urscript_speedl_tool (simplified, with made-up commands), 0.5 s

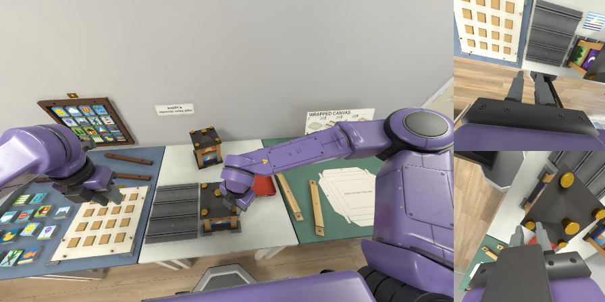R 29 504 206, 0 100 0, -78 0 62, 28. L -322 403 185, 0 100 0, 99 0 12, 26. Base. Camera 704, 0 74 67, 100 0 0

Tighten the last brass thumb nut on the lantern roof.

right: speedl(in_tool([-0.123, -0.104, -0.086, 0.00, 0.00, 0.00]), a=5)
right: rq_move(1)
left: speedl(in_tool([0.000, 0.000, 0.000, 0.00, 0.00, 0.00]), a=5)
left: rq_move(186)
set_base([0.000, 0.000, 0.000])
